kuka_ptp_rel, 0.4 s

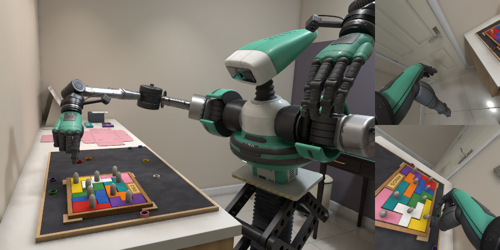R joints 118 47 -101 63 130 -70 -54, 648 -248 109, 1 3 -100, 42 91 3, 12, tips 15 28 124, 15 67 126, 6 43 72, -10 40 63, -22 39 57. L joints 108 81 -39 116 94 -109 33, 402 348 308, 0 0 -100, -100 0 0, 96, tips 15 12 123, 21 -106 124, 4 -106 125, -13 -107 122, -28 -104 102. Torso joints 157. Base. Camera 902 573 348, -63 -76 -16, -77 63 4

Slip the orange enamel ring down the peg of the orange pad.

R: PTP_REL {A1 0.10, A2 0.03, A3 0.08, A4 0.08, A5 -0.08, A6 -0.10, A7 0.13}
R: GRIP(16.4)
R: SET_thumb({thumb_x -0.2, thumb_y -5.1, thumb_z 1.0})
R: SET_index({index_x 0.2, index_y 6.5, index_z 1.1})
R: SET_middle({middle_x 0.2, middle_y -0.5, middle_z 2.1})
R: SET_ring({ring_x 0.0, ring_y 0.0, ring_z 2.1})
R: SET_little({little_x 0.5, little_y -0.1, little_z 1.5})
L: PTP_REL {A1 -0.03, A2 0.11, A3 0.02, A4 0.01, A5 0.06, A6 0.05, A7 -0.05}
